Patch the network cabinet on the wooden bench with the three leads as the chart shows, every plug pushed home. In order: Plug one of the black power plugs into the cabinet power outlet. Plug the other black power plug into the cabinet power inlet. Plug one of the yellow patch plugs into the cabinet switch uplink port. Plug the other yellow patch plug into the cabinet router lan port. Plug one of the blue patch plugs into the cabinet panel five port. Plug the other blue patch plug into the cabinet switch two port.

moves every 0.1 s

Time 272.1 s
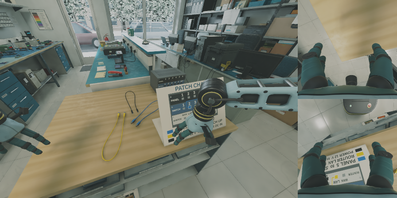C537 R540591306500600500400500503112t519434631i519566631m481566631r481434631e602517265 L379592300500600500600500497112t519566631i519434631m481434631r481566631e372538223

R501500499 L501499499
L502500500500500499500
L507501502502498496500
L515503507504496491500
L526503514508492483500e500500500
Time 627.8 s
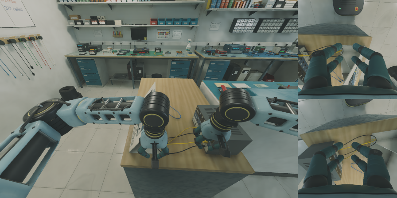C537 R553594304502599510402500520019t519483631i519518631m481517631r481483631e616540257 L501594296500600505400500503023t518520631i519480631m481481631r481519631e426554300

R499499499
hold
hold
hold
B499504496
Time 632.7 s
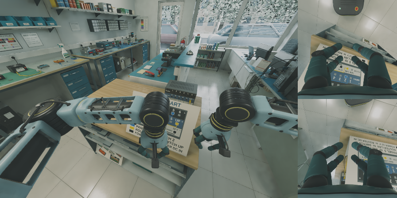C537 R553594304502599511402500520019t519483631i519518631m481517631r481483631e619541258 L501594296500600505400500503023t518520631i519480631m481481631r481519631e428554298

B527566454
B526564456
B524561459
B522557461
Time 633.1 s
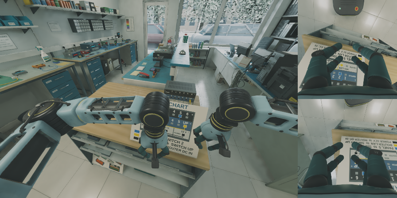C537 R553594304502599510402500520019t519483631i519518631m481517631r481483631e619541258 L501594296500600505400500503023t518520631i519480631m481481631r481519631e428554298

B521552464
B519547467
B516542471
B513537475
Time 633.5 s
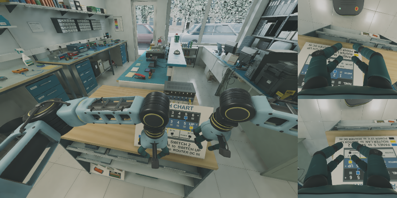C537 R553594304503599510402500520019t519483631i519518631m481517631r481483631e619541257 L501594296500600505400500503023t518520631i519480631m481481631r481519631e428554299

B511530479
B509523484
B506517489
B504510493
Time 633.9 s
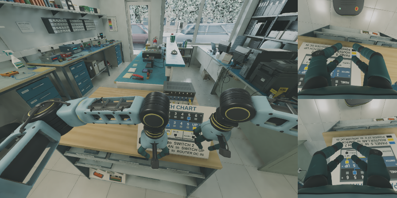C537 R553594304503599510402500520019t519483631i519518631m481517631r481483631e618541257 L501594296500600505400500503023t518520631i519480631m481481631r481519631e427554300

hold
hold
hold
hold
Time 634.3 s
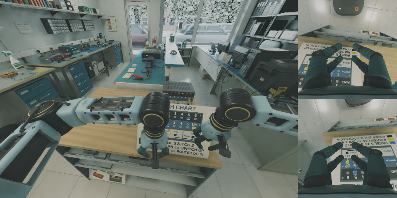C537 R553594304502599511402500520019t519483631i519518631m481517631r481483631e616541257 L501594296500600505400500503023t518520631i519480631m481481631r481519631e425554300

hold
hold
B501502499
B503509494
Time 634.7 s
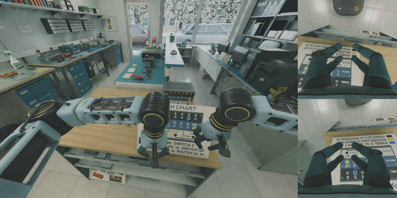C537 R553594304502599510402500520019t519483631i519518631m481517631r481483631e616541257 L501594296500600505400500503023t518520631i519480631m481481631r481519631e426554300

B507521487
B511534479
B516544473
B519552468
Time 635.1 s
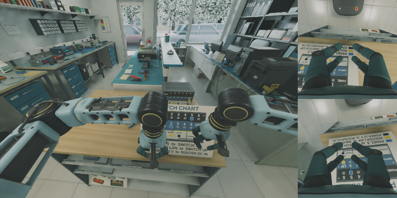C537 R552594304502599511402500520019t519483631i519518631m481517631r481483631e617540259 L500594297500600505400500503023t518520631i519480631m481481631r481519631e426554299

B521558465
B522561462
B523561462
B521558464
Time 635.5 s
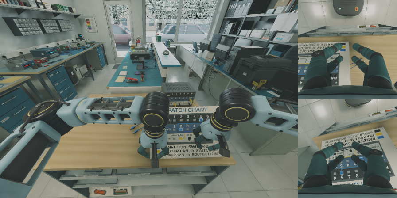C537 R553594304502599511402500520019t519483631i519518631m481517631r481483631e619541258 L501594296500600505400500503023t518520631i519480631m481481631r481519631e428554298

B519553467
B516545472
B512535479
B508523486
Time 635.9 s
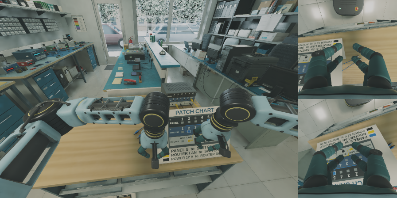C537 R554594303503599510402501520019t519483631i519518631m481517631r481483631e619541257 L501594296501600505400501503023t518520631i519480631m481481631r481519631e428554299

B504511493
hold
hold
hold
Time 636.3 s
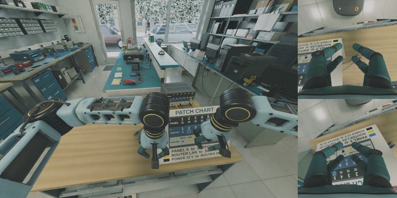C537 R553594304502599511402500520019t519483631i519518631m481517631r481483631e616541257 L501594296500600505400500503023t518520631i519480631m481481631r481519631e425554300

hold
hold
hold
hold
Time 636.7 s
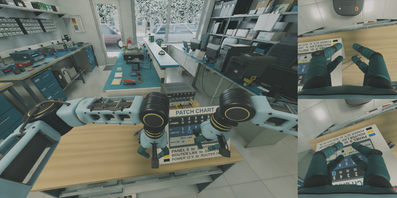C537 R553594304502599510402500520019t519483631i519518631m481517631r481483631e617541257 L501594296500600505400500503023t518520631i519480631m481481631r481519631e426554300

hold
R496500499500497500500t500498500i500502500m500502500r500498500 L495501502500497500500
R490500500500494499500 L488502507500494500500e487495498
R480501502500488498500r500498500 L477505515500488499500e476491494
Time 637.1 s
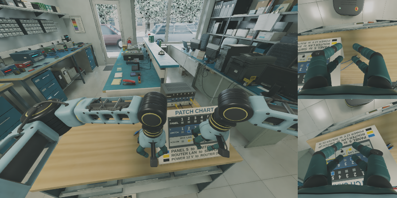C537 R551595304502599511401501516022t519481631i519519631m481519631r481481631e616541258 L499595298500600505400500499023t518520631i519480631m481481631r481519631e424554300

R472501503500483497500 L468507522500483499500e466491491
R467502504500478497500 L460509527500478499500e464500489
R464501505500476497500 L457509529500476499500e464505487
R463502505500475497500 L456509530500475500500e464505485
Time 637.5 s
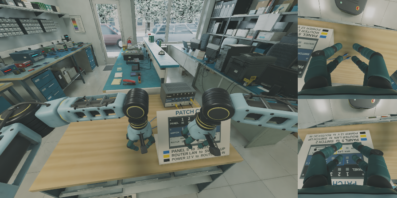C537 R541596306504599511400504492023t519481631i519520631m481519631r481481631e610537267 L487598307500600505403501474023t518520631i519480631m481481631r481519631e413553297

R463503504501475497500 L456511530500475500500
R464503504501475497500 L457510531500475500500
R464502504501476497500 L457510531500475500500
R464503504501476497500 L457510531500475500500
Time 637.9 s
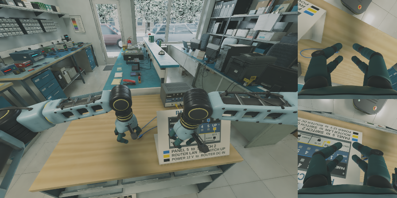C537 R529596308504599512407509464023t519481631i519520631m481519631r481481631e601534277 L473601317499600504415501448023t518520631i519480631m481481631r481519631e402555291

R463505502501476497500 L458510531500475500500
R463507500503476497500e468497522 L464511530500475500500
R463510498505476497500e469495519 L471513528500475500500
R463512496507476497500 L482516525501476500500
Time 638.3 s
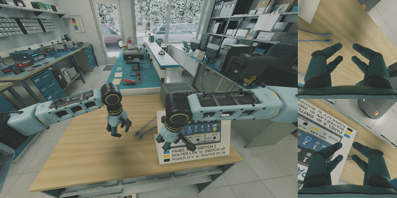C537 R517599308505598517421514441023t519481631i519520631m481519631r481481631e590533284 L461605328499600503433501426023t518520631i519480631m481481631r481519631e397556287

R463514495508476498500 L491518523501476500500
R463515495509476498500 L497519522501475500500
R463515495509476498500 L500519522500475499500
R463515495509477498500 L501520522501475499500
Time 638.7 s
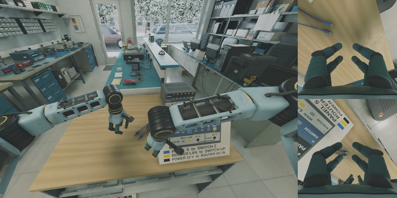C537 R505604307502596527440523423023t519481631i519520631m481519631r481481631e579533290 L459612336499600502457501410023t518520631i519480631m481481631r481519631e398559288

R463514495508477498500 L501519522501475499500
R463515495508477498500 L501520521501475500500
R463515495509476498500 L501519521501475499500
R465516495509476499500 L501520521501476499500
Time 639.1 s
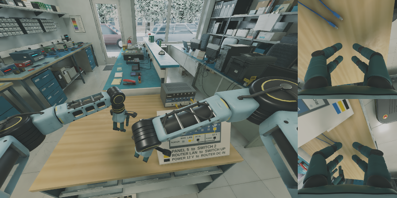C537 R492609306497593536464532413023t519481631i519520631m481519631r481481631e568535294 L459619343499600501485501401023t518520631i519480631m481481631r481519631e403562291

R468516495510477500500e472503504 L501520521500476499500
R473518496511478501500 L502519520500475500500
R478520497512478503500 L505519517500475500500
R483522498512478505500 L510519510501475500500
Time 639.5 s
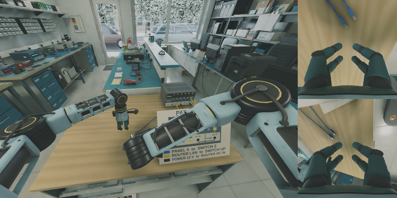C537 R482615306486588545486543411023t519481631i519520631m481519631r481481631e559536295 L460626350499600500513500401023t518520631i519480631m481481631r481519631e408565293

R486522498513479506500 L515519502501475499500
R487523498513479506500 L521520493501475499500
R487523498513479506500 L523520487501476499500
R486523498513479506500 L525519485501476499500
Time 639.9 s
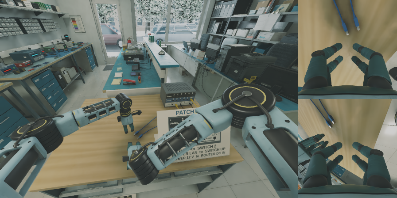C537 R477623306469580552504555417023t519481631i519520631m481519631r481481631e557540296 L466632348499600500541501409023t518520631i519480631m481481631r481519631e412569294

R486524498513479506500 L525519484500476499500
R487523499513480506500 L525519484500476500500
R488522499512481506500 L523518485500477500500
R491517499509485505500 L519514487500482500500e510507501
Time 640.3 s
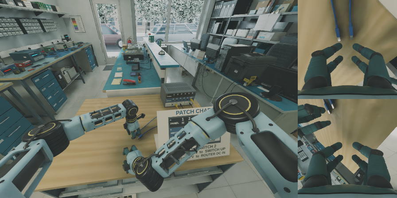C537 R471630306452570553519567428023t519481631i519520631m481519631r481481631e557547297 L474639343499600500564501423023t518520631i519480631m481481631r481519631e415574294

R494513498507489503500 L514510490500487499500e507504501
R498507499504493502500 L508505494500493499500
hold
L501500499500499500500
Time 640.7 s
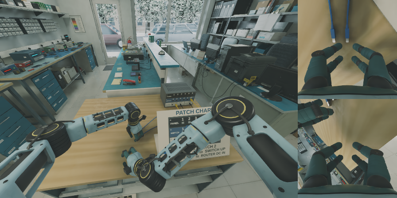C537 R470633306446566552523571433023t519481631i519520631m481519631r481481631e557551298 L476641342500600500570500429023t518520631i519480631m481481631r481519631e417575294

hold
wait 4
L501499498
hold
hold
